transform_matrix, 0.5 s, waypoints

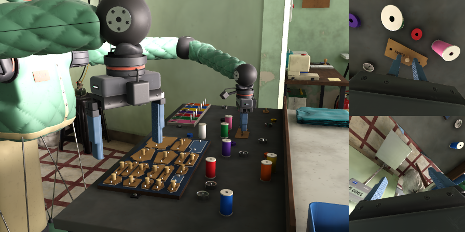R 842 -541 1042, 0 0 -100, 45 89 0, 110. L 848 302 831, 0 0 -100, -38 92 0, 30. Camera 1152 -1035 1250, -40 88 -27, 91 41 -1
right matrix: -0.892 0.452 -0.003 0.842 0.452 0.892 0.001 -0.541 0.003 0.000 -1.000 1.042; gripper: 0.110
left matrix: -0.923 -0.384 -0.002 0.848 -0.384 0.923 0.001 0.302 0.001 0.001 -1.000 0.831; gripper: 0.030

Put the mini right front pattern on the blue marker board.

right matrix: -0.892 0.453 -0.003 0.841 0.453 0.892 0.001 -0.542 0.003 0.000 -1.000 1.041
left matrix: -0.918 -0.397 -0.002 0.847 -0.397 0.918 0.001 0.302 0.002 0.002 -1.000 0.824; gripper: 0.000
